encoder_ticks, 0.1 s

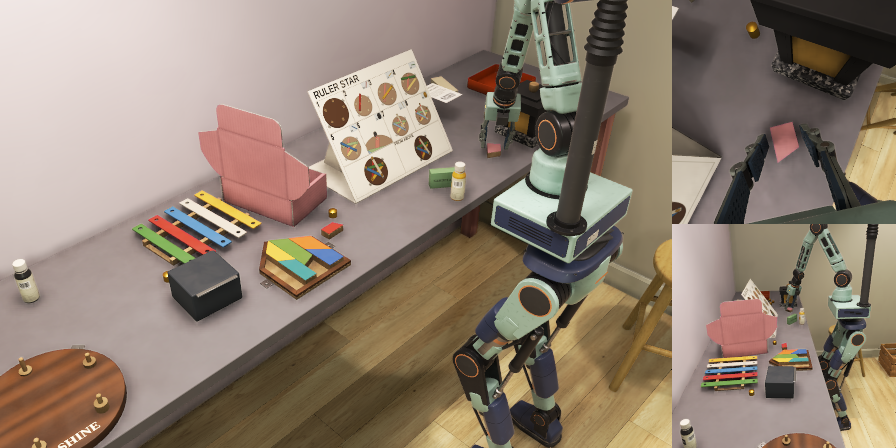R joints 24 24 -9 136 -59 2 -101, 374 -249 42, 23 -26 -94, -79 -62 -2, 57. Torso joints 402. Base. Camera -663 1407 1124, 59 -55 -59, -70 -72 -2
2319,2325,1943,3591,1376,2075,900,57,402,0,0,2048

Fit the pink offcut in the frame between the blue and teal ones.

2310,2327,1934,3591,1375,2071,903,57,402,0,0,2048
